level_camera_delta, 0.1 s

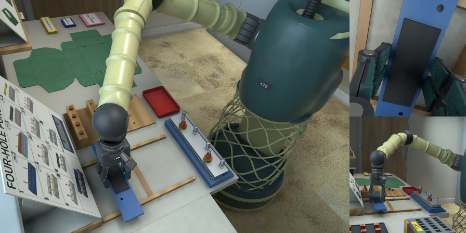R -106 707 444, -1 100 -1, -86 -1 -50, 56. Base. Camera 756, 8 70 71, 99 -11 0

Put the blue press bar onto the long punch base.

R540473522500500500486 B500500500
